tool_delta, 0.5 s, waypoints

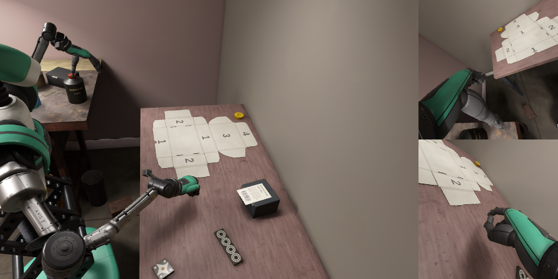R -27 891 757, 16 98 14, 65 -22 73, 0, tips 33 78 94, 28 110 121, 5 40 64, -10 38 58, -22 37 55. L -537 646 1258, 0 100 0, -88 0 -48, 96, tips 15 12 123, 21 -106 124, 4 -106 125, -13 -107 122, -28 -104 102. Base. Camera 1805, 4 63 78, 100 -6 0

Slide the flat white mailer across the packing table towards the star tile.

R610585518486509489500t500500500i500500500m500500501r500500500l500500501 L500500500 B500500500
